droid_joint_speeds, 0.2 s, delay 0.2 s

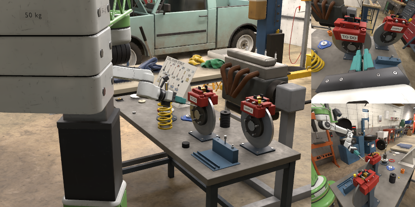R joints -45 73 118 136 4 -42 90, 673 -265 1012, 50 -78 -39, -73 -62 29, 10. Torso joints 537. Base. Camera -1291 -351 1665, 94 11 -32, 11 -99 -2

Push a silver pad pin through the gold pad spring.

[-0.60, -0.53, 0.09, -0.18, 1.18, 0.73, 0.03, 1.00, 0.001, 0.000, 0.000, 0.00]
